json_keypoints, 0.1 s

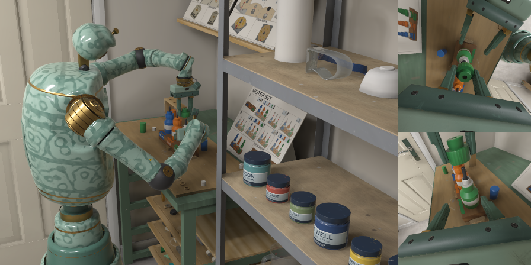R 458 126 118, -5 90 -43, 100 5 -1, 74. L 466 184 204, 0 0 -100, -98 -22 0, 38. Base. Camera 102 -1835 873, 19 92 -35, 98 -21 0
{"right": {"points": [463.6, 18.0, 169.1, 410.8, 123.9, 118.2, 504.3, 128.8, 117.6]}, "left": {"points": [466.1, 184.1, 323.7, 438.0, 177.3, 203.8, 494.3, 189.8, 203.7]}, "base": [0.0, 0.0, 0.000]}

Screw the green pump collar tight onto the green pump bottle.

{"right": {"points": [471.0, 22.6, 152.9, 419.1, 132.6, 110.5, 512.7, 136.8, 110.3]}, "left": {"points": [466.1, 183.0, 319.4, 441.2, 177.3, 199.5, 489.8, 188.3, 199.2]}, "base": [0.1, -0.1, 0.000]}
